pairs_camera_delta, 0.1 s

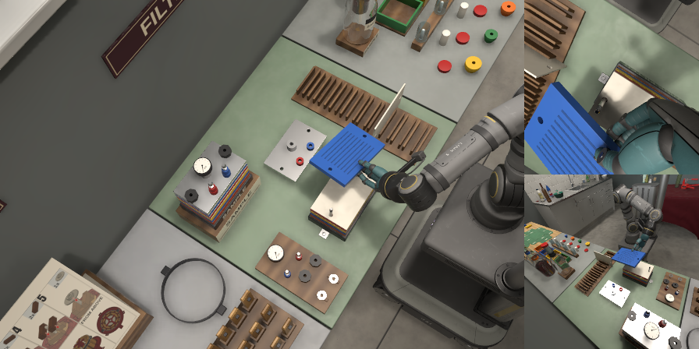R 243 -24 1315, -61 -59 53, 20 53 82, 6, tips 16 37 102, 17 56 107, 3 54 104. Base. Camera 2215, -8 -38 -92

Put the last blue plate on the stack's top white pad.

position x=+0 y=+48 z=-2 rotation rx=+4.3 ry=+0.9 rz=-7.3 grip=-6 thumb thumb_x=+0 thumb_y=+15 thumb_z=-8 index index_x=+0 index_y=-11 index_z=-3 middle middle_x=+0 middle_y=-6 middle_z=-2 | base forward=+0 left=+0 turn_left=+0.0
